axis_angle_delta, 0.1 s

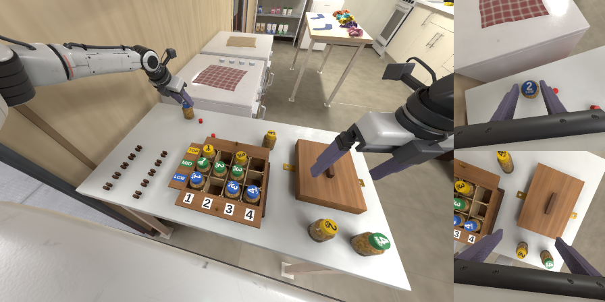R 397 -199 188, 11 2 -99, 21 -98 0, 128. L 695 361 88, 49 -9 -87, -18 -98 0, 51. Base. Head 15 51. Camera 144 20 500, 61 16 -78, 26 -97 0

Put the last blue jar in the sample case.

right position: 0.0 0.0 0.0
left position: -0.1 0.0 -0.7
base: 0.0 0.0 0.0
head: -0.1 0.0
